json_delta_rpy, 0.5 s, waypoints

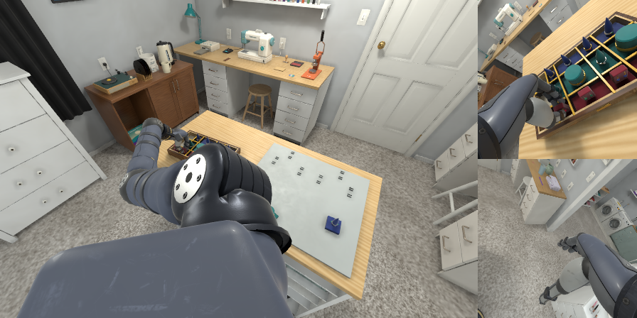R 496 -114 1293, 0 0 -100, 100 0 0, 96, tips 15 -12 123, 21 106 124, 4 106 125, -13 107 122, -28 104 102. L -70 791 911, 0 1 -100, -61 -79 -1, 10, tips 14 -33 125, 23 -58 126, 6 -58 126, -10 -43 56, -22 -42 51. Base. Head 79 46. Camera 65 79 1542, 13 68 -72, 98 -19 0

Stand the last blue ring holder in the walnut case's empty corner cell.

{"right": {"position": {"x": 0.1, "y": 0.5, "z": 1.0}}, "left": {"position": {"x": 27.6, "y": -15.4, "z": 40.0}, "rotation": {"roll": -0.3, "pitch": 0.1, "yaw": -0.3}, "grip": 0.23, "thumb": {"thumb_x": 0.8, "thumb_y": 4.7, "thumb_z": -0.1}, "index": {"index_x": -0.1, "index_y": -7.7, "index_z": -0.5}, "middle": {"middle_x": 0.0, "middle_y": -6.1, "middle_z": -0.2}, "ring": {"ring_x": 0.0, "ring_y": 1.2, "ring_z": 5.3}, "little": {"little_x": 0.9, "little_y": 2.2, "little_z": 5.1}}, "head": {"pan": -0.1, "tilt": 0.0}}
